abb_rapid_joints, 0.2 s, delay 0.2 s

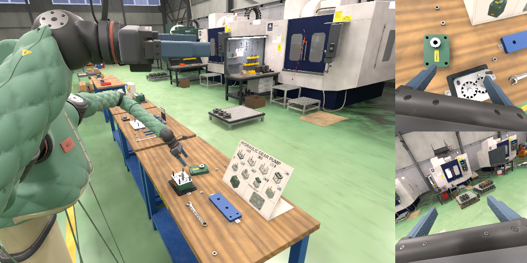R joints 49 79 -1 133 57 -69 -129, 600 -457 873, 100 3 -7, 2 -99 -11, 110. L joints 57 78 -88 125 -139 49 54, 622 407 153, 49 -9 -87, -18 -98 0, 104. Torso joints 899. Base. Camera 539 -869 881, 12 91 -38, 99 -16 -5
T_ROB_R: MoveAbsJ [49.4,78.8,-0.6,133.4,57.0,-69.3,-128.6], vmax, fine, tool0;
T_ROB_R: g_MoveTo 110.0;
T_ROB_L: MoveAbsJ [57.3,78.1,-87.7,124.9,-139.1,49.2,54.0], vmax, fine, tool0;
T_ROB_L: g_MoveTo 103.6;
Set_torso [899.2];
Set_base [0.0,0.0,0.0];

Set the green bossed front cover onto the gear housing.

T_ROB_R: MoveAbsJ [49.3,78.8,-0.4,133.4,57.1,-69.3,-128.6], vmax, fine, tool0;
T_ROB_L: MoveAbsJ [57.2,74.0,-86.3,112.4,-137.9,48.6,59.1], vmax, fine, tool0;
T_ROB_L: g_MoveTo 110.0;
